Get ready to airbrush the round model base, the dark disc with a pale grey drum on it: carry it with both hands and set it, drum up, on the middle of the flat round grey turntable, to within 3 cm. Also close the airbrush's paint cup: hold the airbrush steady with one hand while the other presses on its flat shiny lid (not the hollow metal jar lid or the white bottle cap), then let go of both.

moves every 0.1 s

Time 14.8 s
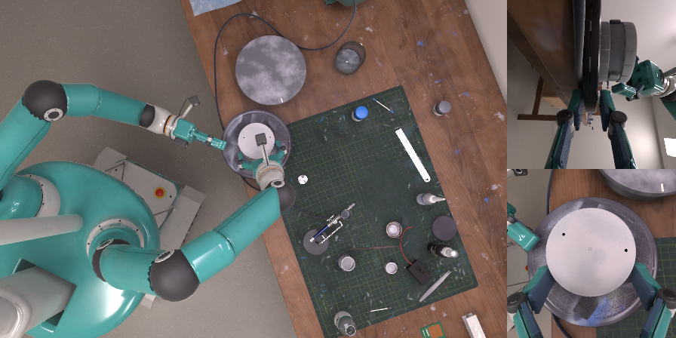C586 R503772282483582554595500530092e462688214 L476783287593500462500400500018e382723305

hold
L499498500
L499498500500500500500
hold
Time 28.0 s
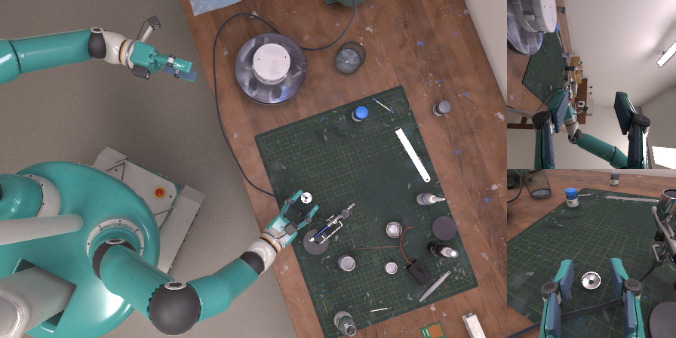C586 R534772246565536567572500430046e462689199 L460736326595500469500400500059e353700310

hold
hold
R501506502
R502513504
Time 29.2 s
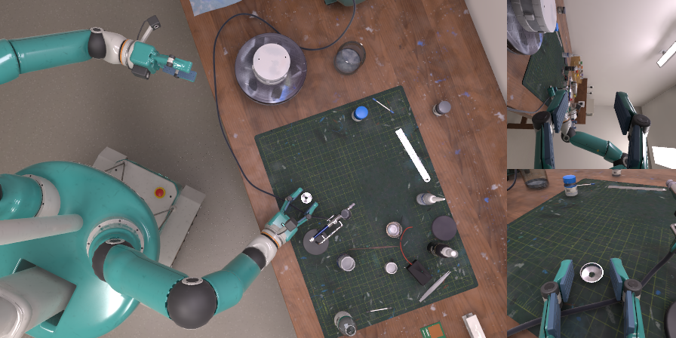C586 R535781248565536567572500430046e469694200 L460736326595500469500400500059e353700310

R499500500500500500460
hold
R500500500500500501461
hold
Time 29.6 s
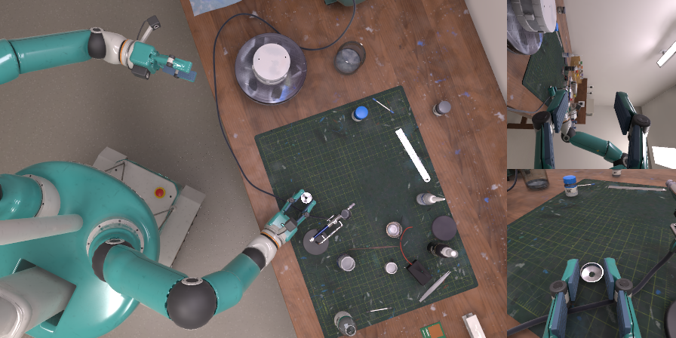C586 R535781248565536567572500430031e469694200 L460736326595500469500400500059e353700310

hold
hold
hold
hold
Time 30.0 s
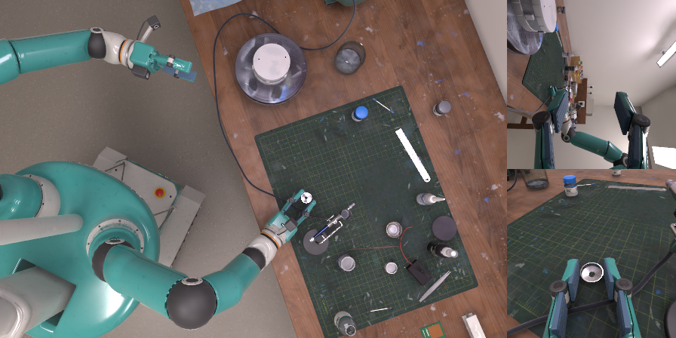C586 R535781248565536567572500430031e469694200 L460736326595500469500400500059e353700310

R500490503
R501481510498498501500
R504482525495494503500
R508489538492491506500
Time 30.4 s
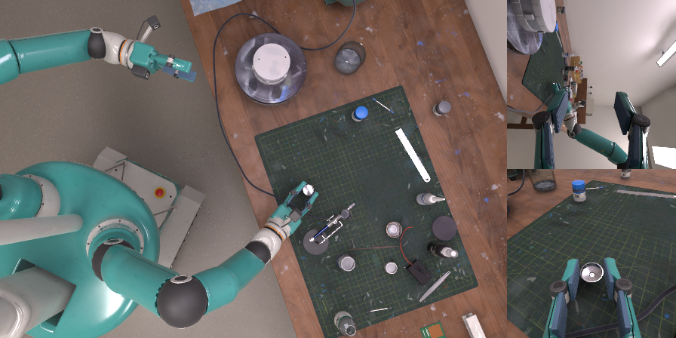C586 R536775255560542569576500435031e465691202 L460736326595499469499400500059e353700310

R510494546490489507500
R509495549490487507500
R509495545491488506500
R508497539492490506500
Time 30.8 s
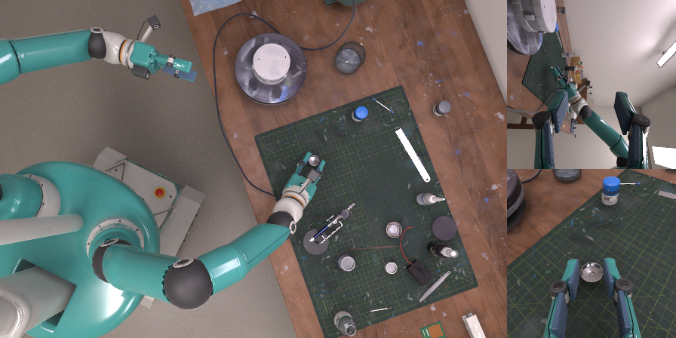C586 R541774276542557571586499449031e468692209 L460736326595500469500400500059e353699310

R507497532493492505500
R506497525493492501500
R503497514489483487500
R500498504485473472500
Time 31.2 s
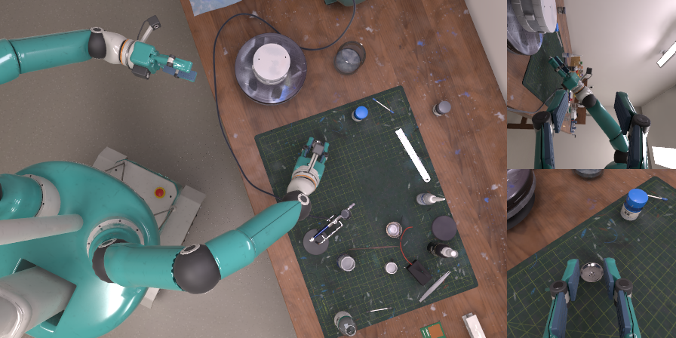C586 R543773285534564569594483470031e471696215 L460736326595500469500400500059e353700310

R499498499484468465500
R499499499484467464500
R500499499484467464500
R500499499483467464500
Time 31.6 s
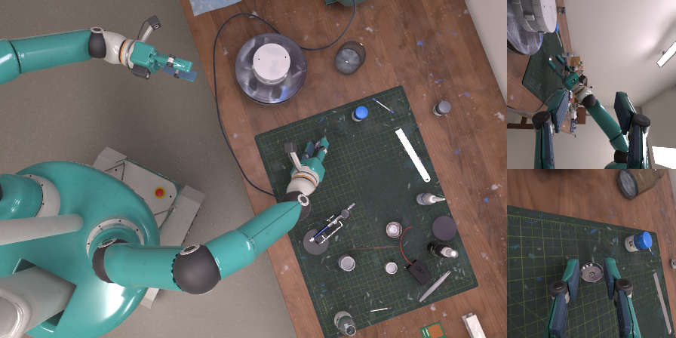C586 R543773285534564569572435524031e471696215 L460736326595500469500400500059e353700310

R500499499483467464500
R500498500483467464500
R500499500483467464500
R499499500483467464500
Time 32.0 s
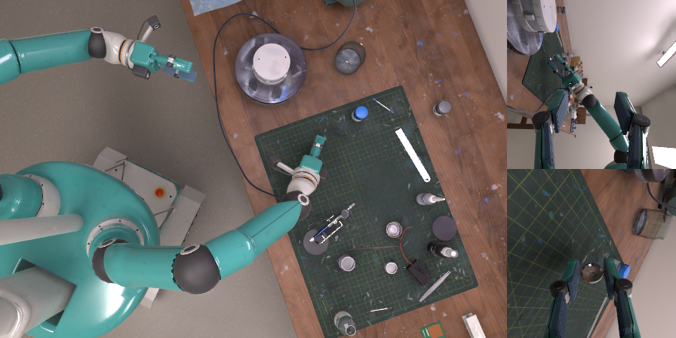C586 R543773285534564569508425565031e471696215 L460736326595500469500400500059e353700310

R499499500483467464500
R500498499483467464500
R500498499483467464500
R500498499484467464500
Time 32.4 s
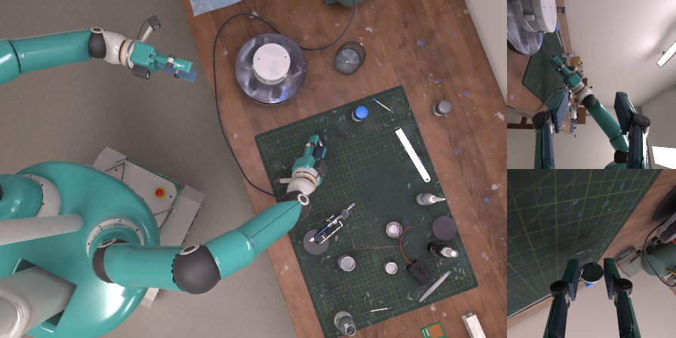C586 R543773285534564569440459568031e471696215 L460736326595500469500400500059e353700310

R500499500484466464500
R500501500484469466500
R500508500490481479500
R499515500
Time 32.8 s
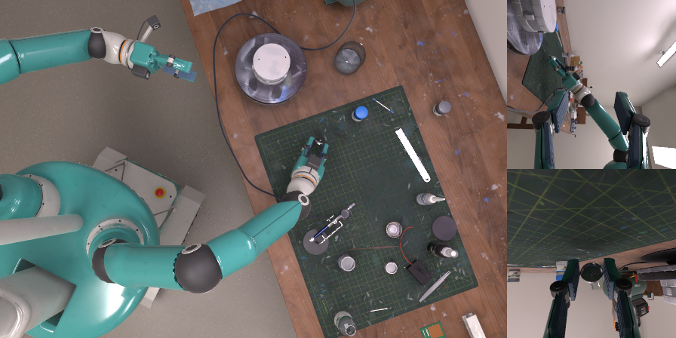C586 R543776285534564569410499544031e472697216 L460736326595500469500400500059e353700310

R500515499500499499500
R500509499500500499500
R499504499
R499502500
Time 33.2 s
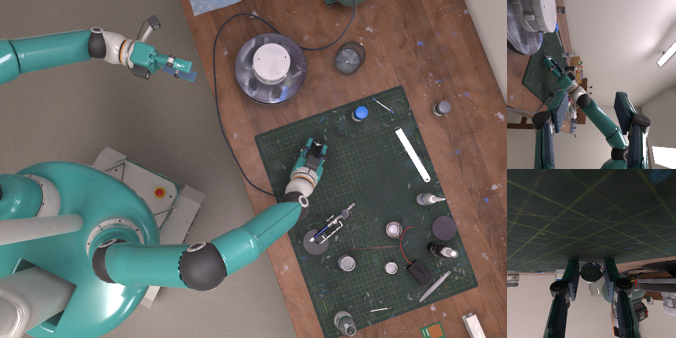C586 R543780285534564569410500544031e474699216 L460736326595500469500400500059e353700310

hold
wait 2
R500500500500499500515
hold
hold
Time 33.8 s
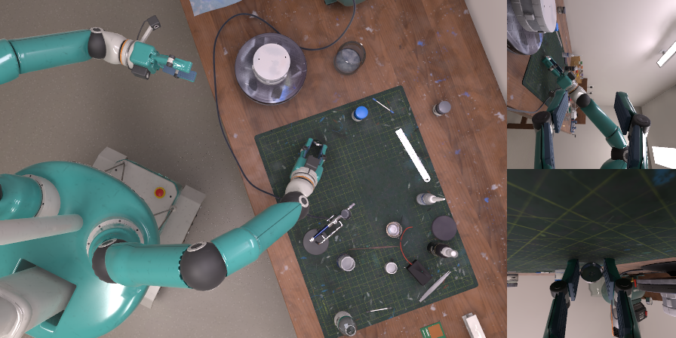C586 R543780285534564569410500544031e474699216 L460736326595500469500400500059e353700310

hold
R499500500
hold
hold
